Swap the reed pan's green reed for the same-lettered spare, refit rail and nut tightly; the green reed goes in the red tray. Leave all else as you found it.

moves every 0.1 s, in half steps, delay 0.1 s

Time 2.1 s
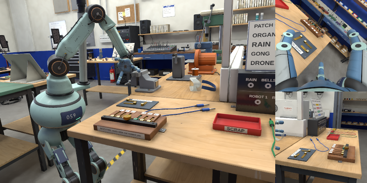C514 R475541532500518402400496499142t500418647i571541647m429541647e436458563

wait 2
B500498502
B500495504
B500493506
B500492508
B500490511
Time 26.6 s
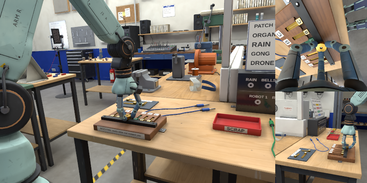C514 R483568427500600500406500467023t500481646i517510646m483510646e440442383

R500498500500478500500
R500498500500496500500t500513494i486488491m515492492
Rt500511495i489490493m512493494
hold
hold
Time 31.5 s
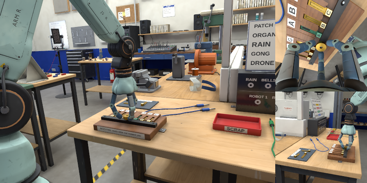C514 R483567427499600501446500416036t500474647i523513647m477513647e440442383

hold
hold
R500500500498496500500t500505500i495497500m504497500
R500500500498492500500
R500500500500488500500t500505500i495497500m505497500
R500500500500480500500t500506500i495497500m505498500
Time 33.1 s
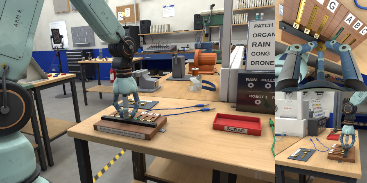C514 R483568427499600499597501474023t500480646i517510646m483509646e440442384

R500498500500384500500
R500498500500386500500
R500498500498384500500
R500498500498382500500
R500498500500384502500
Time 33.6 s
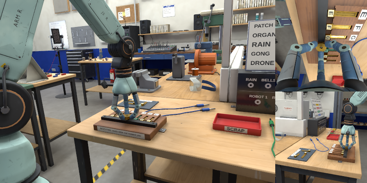C514 R483567427500600498574501567023t500480646i517510646m483509646e440442384

R500498500500386502500
R500498500500384500500
R500498500500382500500
R500498500500384500500
R500498500500386500500
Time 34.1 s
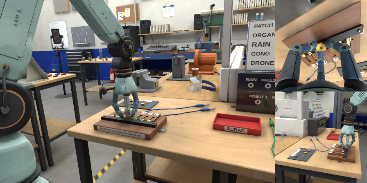C514 R483567427500600499473501596023t500480646i517510646m483509646e440442383

R500498500500384500500
R500498500500384500500i483486489m519492490
R500498498500384498500
R500498498500382498500
R500498500498384500500
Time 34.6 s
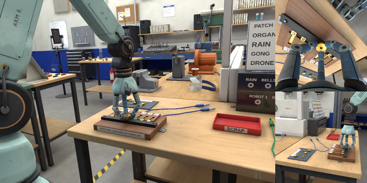C514 R483567427500600500402500521023t500481646i517510646m483510646e440442383

R500498500498392500500
R500498498500432500500
hold
hold
R500498498500500500500
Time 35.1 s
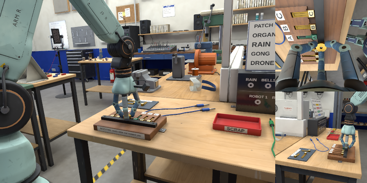C514 R483567427500600500414500449023t500481646i517510646m483510646e440442383

hold
Ri482487489m518490489
R500498500500502500500t500511495i486490492m514492492
R500498500500506500500t500504499i495496498m505497498
R500498498500516500500t500499500i501500500m499501500
R500498498500554500500t500497500i502501500m497502500
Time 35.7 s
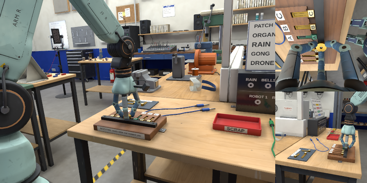C514 R483567427500600500413500452025t500480647i518510647m483510646e440442383

R500500500500596500500t500496500i504502500m496502500
R500500500500614500500
R500500500500616500500i502502500
R500500500500618500500t500499500
R500500500500618500500m499500500
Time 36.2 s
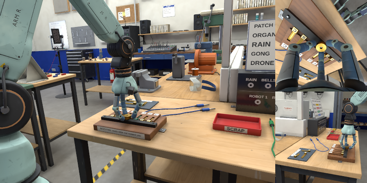C514 R483567426501600499409501541034t500475647i522512647m479513647e440442383

R500500500500616500500t500499500
R500500502500618500500
R500500502500616500500
R500502500500616500500
R500502500500618498500
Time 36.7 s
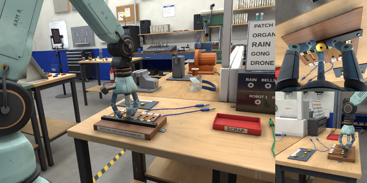C514 R483567427500600498485502599035t500474647i522513647m478513647e440442383

R500500500500618498500
R500498500502616500500
R502500500502616500500
R500500500500618500500
R500500500500618500500
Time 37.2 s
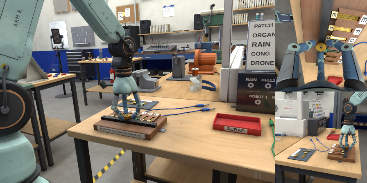C514 R483567427499600498582502557035t500474647i522513647m478513647e440442384

R500500500500616500500
R500500498500618500500
R500500498500616498500
R500500500500616498500
R500500500500618500500
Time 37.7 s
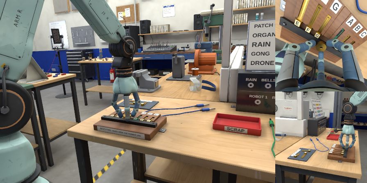C514 R483567426499600499587501452035t500474647i522513647m478513647e440442383

R500500500500618500500
R500500500500618500500
R500500500500616498500
R500500500500616498500
R500500500500608500500
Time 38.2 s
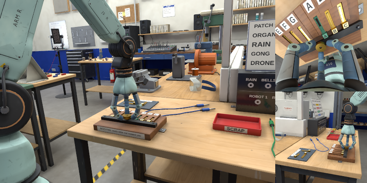C514 R483567426499600500484500401035t500474647i522513647m478513647e440442383

R500502500500568500500
hold
hold
R500500500500500500500
Rt500506500i495497500m504498500
R500500500500496500500
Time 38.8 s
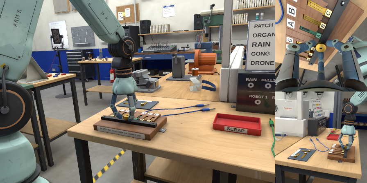C514 R483568427499600500446500416035t500474647i522513647m478513647e440442383

R500500500500492500500t500506500i495497500m504498500
R500500500500488500500t500501500i495497500m505497500
R498500500500480500500t500504498i496498498m504498498
R498500500500444500500t500510495i489493494m511494494
R500500500500404500500t500516492i483489489m517491490
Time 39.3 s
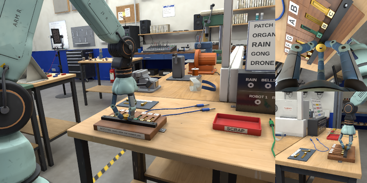C514 R483567427499600500454500411026t500479647i517510648m481510647e440442383

R500498500500386500500t500517492i481488488m518491490
R500498500500384500500
R500498500500384500500i482489489
R498498500500382500500
R498498500500384500500
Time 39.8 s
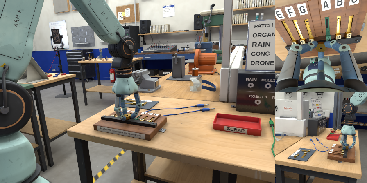C514 R483568427499600500551500414023t500480646i516510646m482510646e440442383

R500498500500384500500
R500498500500384500500
R500498500500382500500
R500498500500384500500
R500498500500384500500t500515493i482487489
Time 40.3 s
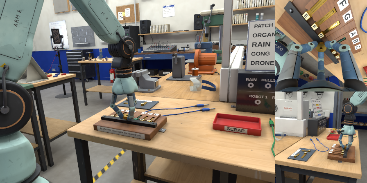C514 R483568427499600499600501507023t500481646i516510646m482510646e440442383

R500498500500384500500
R500498500500384500500
R500498500500382500500
R500498500500384500500
R500498500500384500500
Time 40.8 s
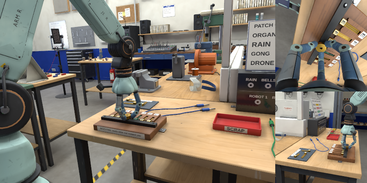C514 R483567427499600499539501592023t500481646i517509646m483510646e440442383

R500500500500386500500
R500500500500384500500
R500500500500382498500
R500500500500382498500
R500500500500386500500
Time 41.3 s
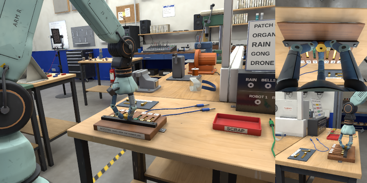C514 R483567427500600500427500568023t500481646i517509646m483510646e440442383

R500500500500384500500
R500500500500384500500
R500498500500384498500
R500498500500392498500
R500496500500432500500
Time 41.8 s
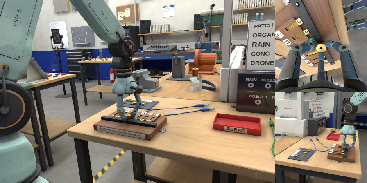C514 R483567427500600500403500477023t500481646i517509646m483510646e440442383

R500494500500476500500
R500494500500496500500
hold
hold
hold
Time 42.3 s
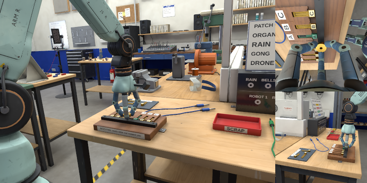C514 R483566427500600500414500448023t500481646i517509646m483510646e439442382

R498484500i481489489m517489491
R494472499500506500500
R474474499500526500500
R452484497500548500500
R432496495500566502500
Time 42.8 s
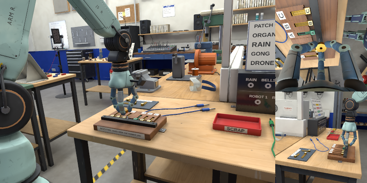C514 R479561427500600500408500461023t500481646i517510646m482510646e436440379

R423510496500574502500
R435526498500564502500
R454536497500548502500
R478534500500526502500
R494528501
